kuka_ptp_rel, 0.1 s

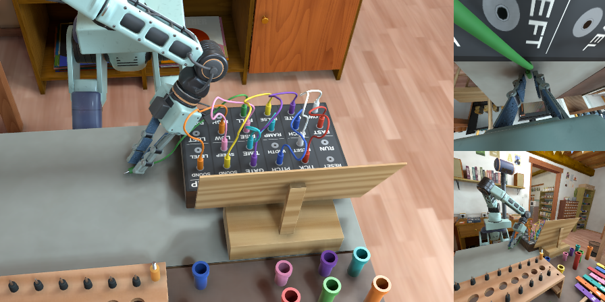R joints 22 60 65 122 -88 89 -20, 444 39 30, 23 -56 -80, 93 38 0, 21. Torso joints 264. Base. Camera 1192 105 933, -64 11 -76, 11 99 5

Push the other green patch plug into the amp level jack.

PTP_REL {A1 -0.06, A2 0.22, A3 -0.36, A4 -0.04, A5 -0.31, A6 -0.20, A7 0.10}
GRIP(21.3)
